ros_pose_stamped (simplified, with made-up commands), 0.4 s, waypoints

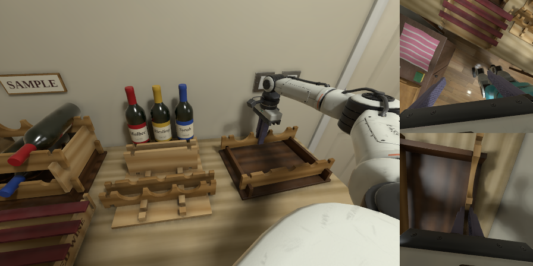R 399 -669 62, 1 -1 -100, 87 -50 1, 12. L 319 302 359, 0 0 -100, 0 -100 0, 128. Base. Head -43 34. Camera 134 -59 515, 61 -56 -56, -68 -73 0
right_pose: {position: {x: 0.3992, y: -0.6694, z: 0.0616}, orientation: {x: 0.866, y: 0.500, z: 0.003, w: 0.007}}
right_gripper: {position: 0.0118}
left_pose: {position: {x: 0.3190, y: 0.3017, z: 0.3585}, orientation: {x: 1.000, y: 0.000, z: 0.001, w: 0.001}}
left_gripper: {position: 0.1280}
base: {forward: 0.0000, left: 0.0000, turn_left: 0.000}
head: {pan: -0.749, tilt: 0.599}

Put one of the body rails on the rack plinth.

right_pose: {position: {x: 0.3991, y: -0.6703, z: 0.0349}, orientation: {x: 0.866, y: 0.500, z: 0.003, w: 0.005}}
right_gripper: {position: 0.0000}
left_pose: {position: {x: 0.3199, y: 0.3004, z: 0.3586}, orientation: {x: 1.000, y: 0.000, z: 0.000, w: 0.000}}
base: {forward: -0.0001, left: 0.0000, turn_left: 0.000}
